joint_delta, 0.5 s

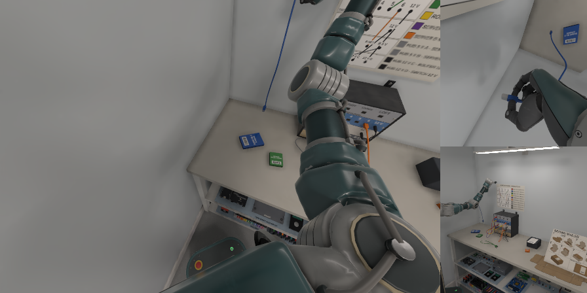R joints 84 34 22 59 30 -112 135, 647 -490 540, 92 40 2, 2 -1 -100, 0, tips 19 35 106, 20 55 108, 7 45 63, -10 43 55, -22 42 51. Torso joints 721. Base. Camera 121 -33 632, 53 -21 -82, -37 -93 0

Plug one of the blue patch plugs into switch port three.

R500500500500500500500499t502509496i501491494m500500500r500500500l500500500 B500500500
